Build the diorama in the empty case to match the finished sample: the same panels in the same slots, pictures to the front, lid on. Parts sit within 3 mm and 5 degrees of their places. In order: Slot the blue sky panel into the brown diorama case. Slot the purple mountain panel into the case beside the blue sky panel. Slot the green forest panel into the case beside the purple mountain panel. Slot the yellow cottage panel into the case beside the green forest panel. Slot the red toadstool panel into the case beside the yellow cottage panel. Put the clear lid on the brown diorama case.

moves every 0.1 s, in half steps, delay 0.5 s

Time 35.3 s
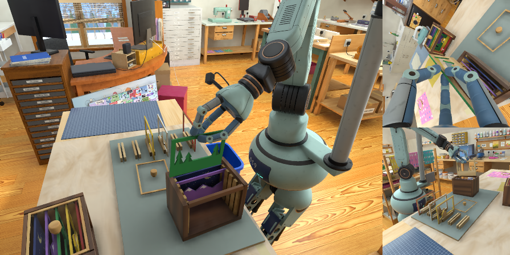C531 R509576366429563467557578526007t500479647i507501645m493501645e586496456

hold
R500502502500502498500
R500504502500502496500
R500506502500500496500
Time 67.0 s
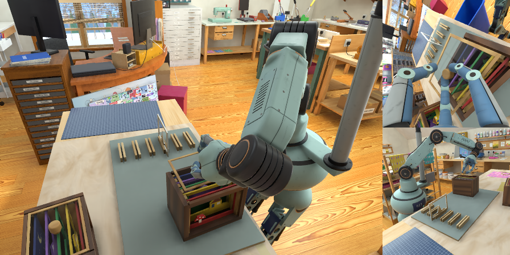C531 R511596365475560576518580443026t500471647i516505650m484505650e559531393

hold
R500504500
R500508500
R500512498498500500500
R500514498
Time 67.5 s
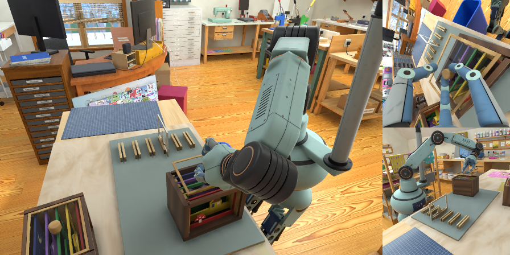C531 R512596364475560576517580443026t500471647i516505650m484505650e559531392

R500514500498500500500
R500514500
R502510496
R502506494498498498500
R500504498494498498500
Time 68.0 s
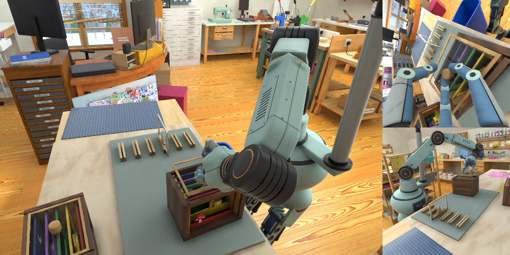C531 R512599364475560576517580442026t500471647i516505650m484505650e559532392

R500504500492500497500
R500506500490500495500
R500506502490500495500
R500504502492500497500
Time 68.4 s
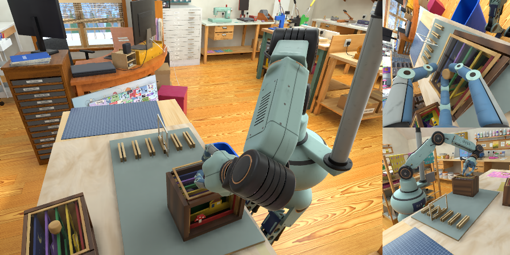C531 R512601363475561575517579442026t500471647i516505650m484505650e559532391

R500502502494500498500
R500502502
hold
hold
